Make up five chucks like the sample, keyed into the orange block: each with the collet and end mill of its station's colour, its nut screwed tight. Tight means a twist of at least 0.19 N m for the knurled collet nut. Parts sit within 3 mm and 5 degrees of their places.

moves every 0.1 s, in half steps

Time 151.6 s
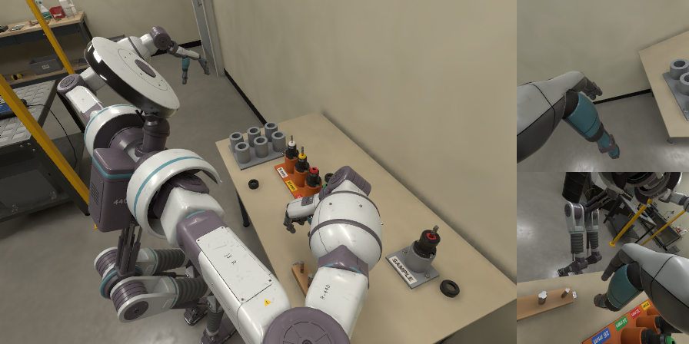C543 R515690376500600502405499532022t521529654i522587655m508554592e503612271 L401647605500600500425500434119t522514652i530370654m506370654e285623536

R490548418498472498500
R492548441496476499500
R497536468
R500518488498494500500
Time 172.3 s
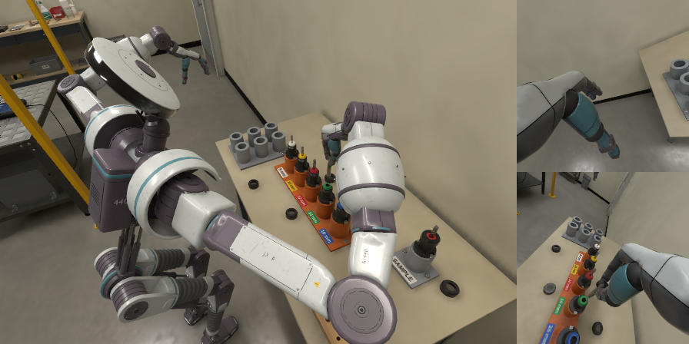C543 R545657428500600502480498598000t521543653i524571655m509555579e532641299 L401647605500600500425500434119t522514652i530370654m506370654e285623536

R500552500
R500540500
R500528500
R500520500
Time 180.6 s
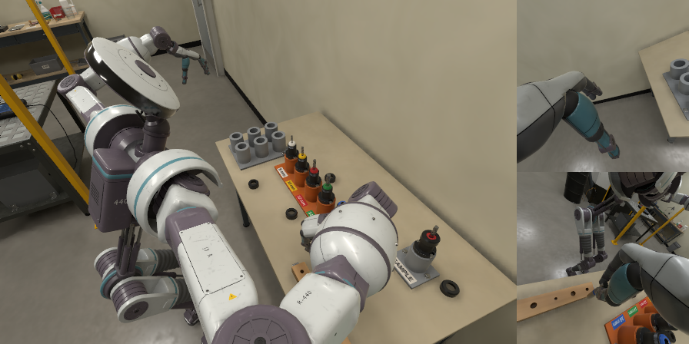C543 R525683360500600499409501541001t521542653i524572655m509555579e491599267 L401647605500600500425500434119t522514652i530370654m506370654e285623536

R544430568502540502500
R544434570502540500500
R547434571502542500500
R547436573502542500500
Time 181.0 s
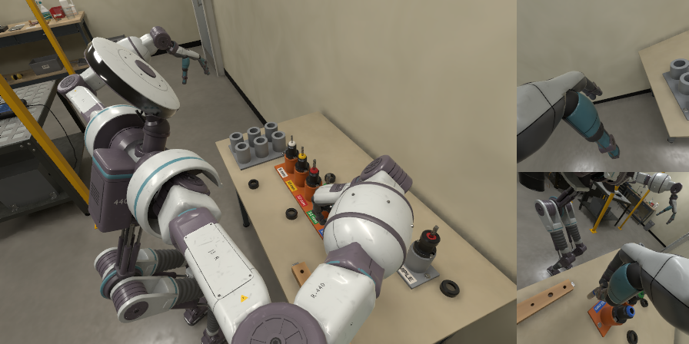C543 R535669375499600499425500566001t521542653i524572655m509555579e497603270 L401647605500600500425500434119t522514652i530370654m506370654e285623536

R547436573502540500500
R547436571502540500500
R547436573504542499500
R547438575504544499500
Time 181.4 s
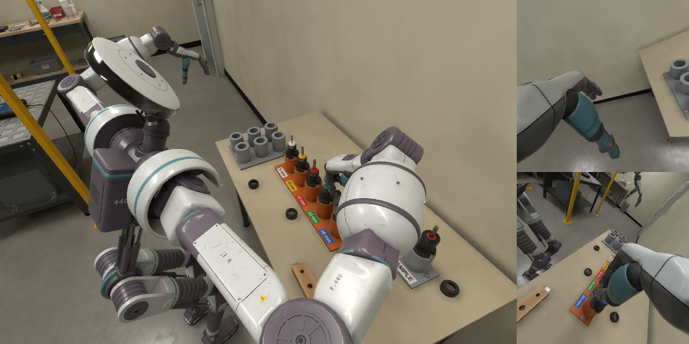C543 R544656390499600500447499585001t521542653i524572655m509555579e506610274 L401647605500600500425500434119t522514652i530370654m506370654e285623536

R547442575502544500500
R547456571502546498500
R541480562502544498500
R528498544504534497500
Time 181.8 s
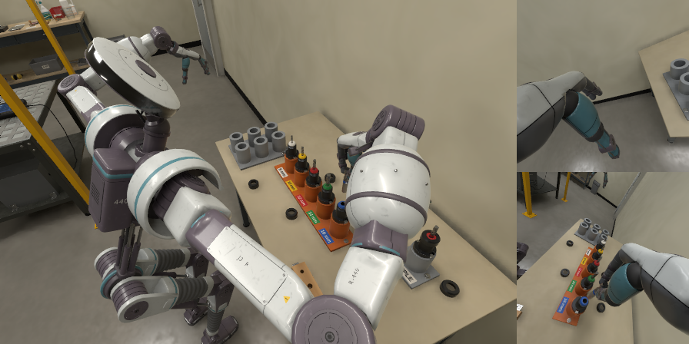C543 R553648404498600500476499597001t521542653i524572655m509555579e516621281 L401647605500600500425500434119t522514652i530370654m506370654e285623536

R514506520
R503504506502506498500
hold
hold
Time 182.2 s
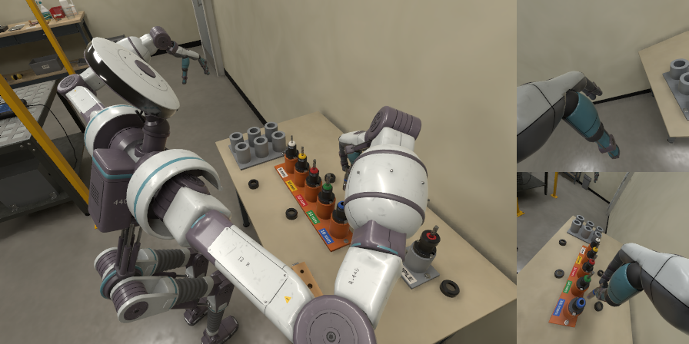C543 R554649405499600501481499598001t521542653i524572655m509555579e517622281 L401647605500600500425500434119t522514652i530370654m506370654e285623536

hold
R500500500
hold
R500508498
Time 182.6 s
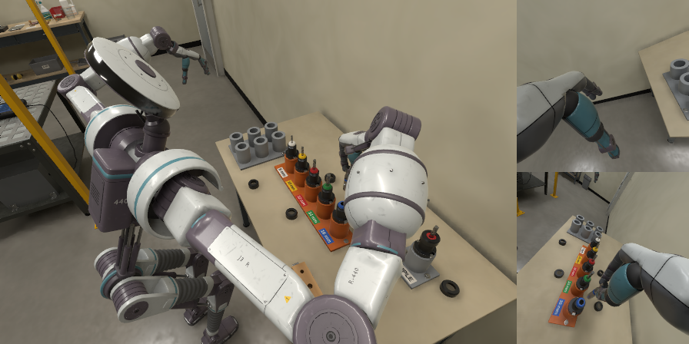C543 R554649405499600501480498598001t521542653i524572655m509555579e517622281 L401647605500600500425500434119t522514652i530370654m506370654e285623536

R500526498502500500500
R500546498t504515495m500501500
R500558498502498500500
R502556498
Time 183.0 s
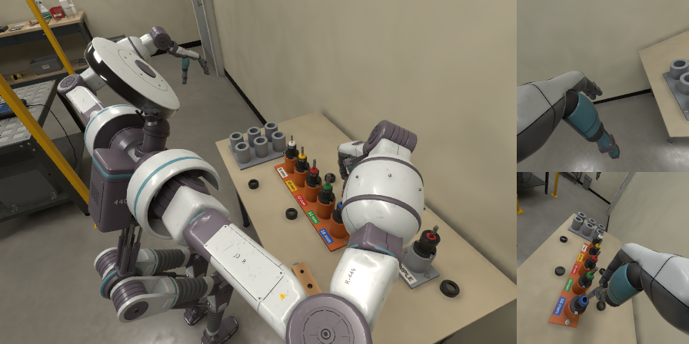C543 R554659405499600502480498598002t522542653i524572655m509556579e514618279 L401647605500600500425500434119t522514652i530370654m506370654e285623536

R502546500
R500534500
R500524500
R500516500
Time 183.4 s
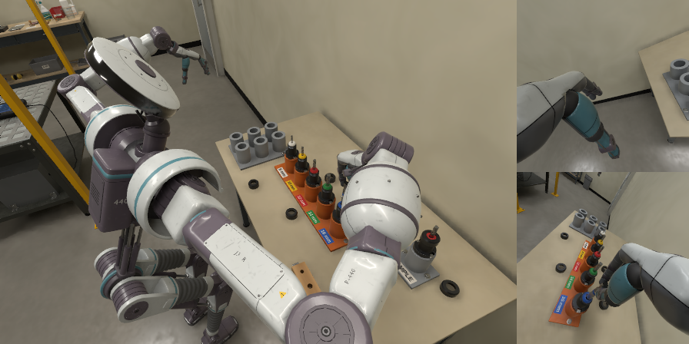C543 R554666405499600503480497598002t522542653i524572655m509556579e513617279 L401647605500600500425500434119t522514652i530370654m506370654e285623536

R500510500
R500508500
R500508500
hold
